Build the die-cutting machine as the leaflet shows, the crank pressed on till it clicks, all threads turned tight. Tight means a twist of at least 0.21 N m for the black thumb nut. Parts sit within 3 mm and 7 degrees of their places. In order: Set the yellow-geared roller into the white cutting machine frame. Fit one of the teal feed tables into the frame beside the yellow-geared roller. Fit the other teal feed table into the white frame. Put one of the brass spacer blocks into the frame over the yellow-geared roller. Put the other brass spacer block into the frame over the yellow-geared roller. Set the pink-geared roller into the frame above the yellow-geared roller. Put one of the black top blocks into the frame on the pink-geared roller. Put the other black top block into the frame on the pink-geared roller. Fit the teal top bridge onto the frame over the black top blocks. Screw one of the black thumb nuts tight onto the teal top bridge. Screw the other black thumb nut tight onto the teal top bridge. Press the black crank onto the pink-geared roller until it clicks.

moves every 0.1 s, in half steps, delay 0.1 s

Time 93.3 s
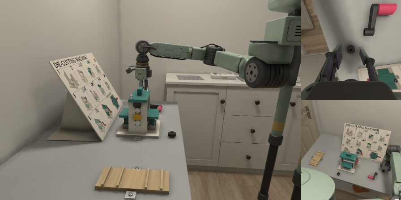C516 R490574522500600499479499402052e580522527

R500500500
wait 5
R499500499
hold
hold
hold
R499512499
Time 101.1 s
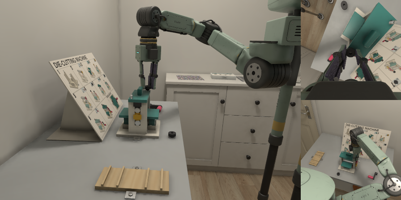C516 R498545457499600500404499473025e566495516

R501502499499608499500e508476494
R501502499500604500500e501494499
R501502499500562500500
R501502499499522499500
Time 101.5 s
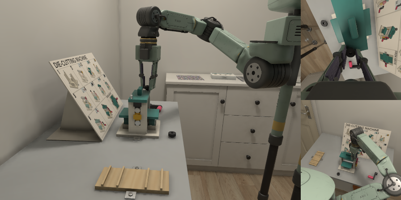C516 R498545457499600501412499547025e567492515

hold
hold
R500500500500500500500
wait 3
R500502497500496500510
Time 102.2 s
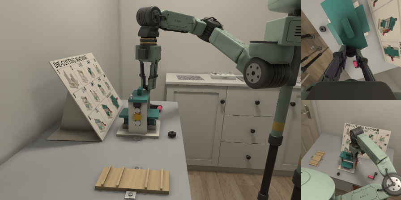C516 R498545457499600500414499550025e568492515

R500502497500488500509
R500502497499454499500
R500500500500416500500
R500500500500398500500
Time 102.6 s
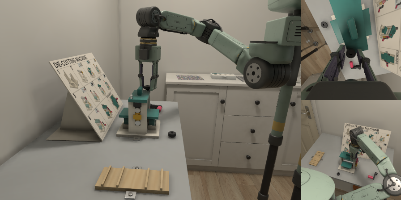C516 R498545457499600500402499517035e566496516

R500500500500394500500e481546510
R500502500500392500500
R500502500500392500500e493516502
R500500500500392500500e496506499
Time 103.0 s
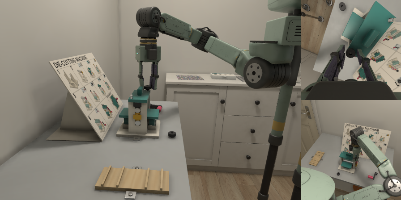C516 R498546457500600499420499440035e563503517

R500498500501394501500e500500500
R500500500500392500500e500498500
R500500500500394500500e501494499
R500500500500392500500e500500500
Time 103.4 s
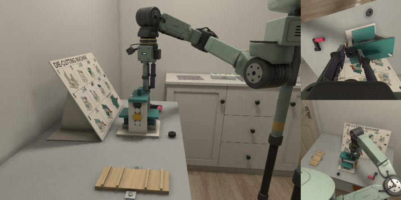C516 R498545457500600499489499401035e563503517

R500500500500392500500e501496499
R500500500500390500500e500498500
R500500500500390500500e497504500
R500500500500392500500e500500500
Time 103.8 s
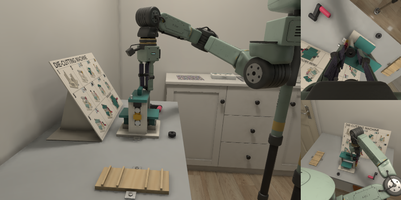C516 R498545457500600500566500425035e563503517

R500500500500394500500e500502500
R500500500500394500500e503494500
R500500500500392500500e500498500
R500500500500394500500e503494500
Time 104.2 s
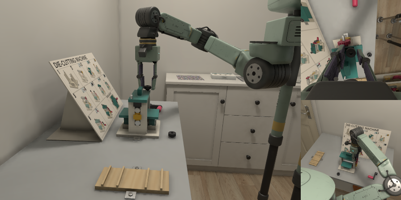C516 R498545457500600500600500497035e563503517

R500500500500392500500
R500500500500390500500e500500500
R500500500500392500500e500500500
R500500500500394500500e503494500
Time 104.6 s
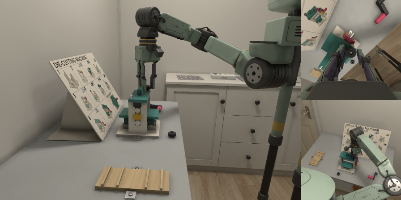C516 R498545457500600500570500571035e562503517

R500500500500394500500e500500500
R500500500500390500500e500500500
R500500500500392500500e500502500
R500500500500392500500
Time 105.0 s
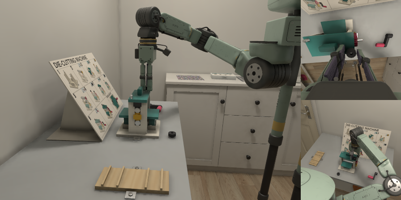C516 R498545457500600500497500600035e563503517

R500500500500398500500
R500500500500438500500
R500500500500478500500
hold
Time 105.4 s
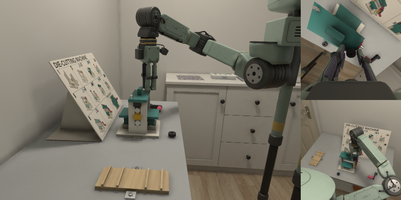C516 R498545457500600500450500587035e561508517

hold
R500500500500502500483
R500500500500510500500
R500500500500544500500
R500500500500580500500e514464496
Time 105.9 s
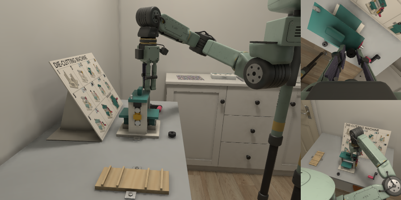C516 R498545457500600500457500590026e561507517

R501500499500598500500
R501500499500602500500
R501500499500602500500
R501500499500602500500
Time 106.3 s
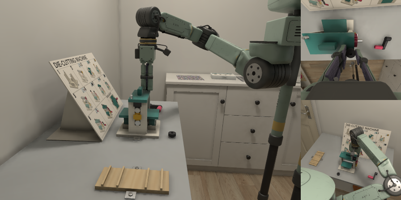C516 R498545457500600501528499596025e565498516

R500500497500602500490e508476494
R500500497500602500500e503490497
R500500497500604500500e501500501
R500500497500604500500e500500500
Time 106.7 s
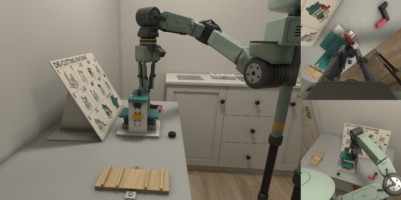C516 R498545457500600501587499549025e566495515

R500500497500604500500e499504501
R498500496499602501500e499504501
R498500496499602501500e499504501
R497500497499602501500e500500500
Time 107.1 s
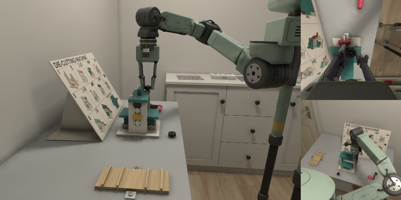C516 R498545457501600500596500473025e566495515

R497500497499604501500e499504501
R497500497499602501500e501502501
R497502497499602501500e501502501
R499502499500604500500e501500501
